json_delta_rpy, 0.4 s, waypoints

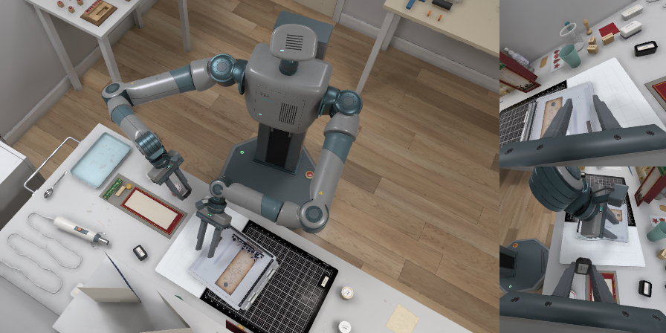R 523 -232 146, 14 48 -86, 96 -28 0, 35. L 681 -86 66, 73 2 -68, -27 -91 -31, 50. Base. Camera 1116 173 1676, -45 -12 -88, -34 94 4

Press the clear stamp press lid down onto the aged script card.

{"right": {"position": {"x": 0.0, "y": 0.1, "z": 0.1}, "rotation": {"roll": 0.0, "pitch": -0.1, "yaw": 0.0}, "grip": 0.20}, "left": {"position": {"x": 0.1, "y": 5.3, "z": -14.1}}, "base": {"forward": 0.1, "left": 0.1, "turn_left": 0.0}}
